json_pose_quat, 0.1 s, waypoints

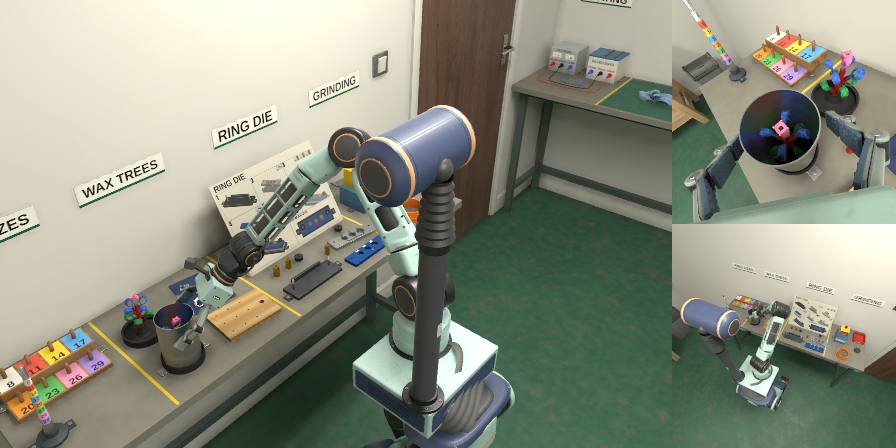R 512 367 107, 34 64 -69, 88 -47 0, 128. Base. Camera -562 857 1135, 59 -59 -55, -72 -69 -3
{"arm": {"position": [0.512, 0.367, 0.107], "rotation": [0.203, -0.787, -0.475, -0.338], "gripper": 0.128}, "base": [0.000, 0.000, 0.000]}

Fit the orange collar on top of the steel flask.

{"arm": {"rotation": [0.202, -0.787, -0.474, -0.338], "gripper": 0.137}, "base": [0.000, 0.000, -0.001]}
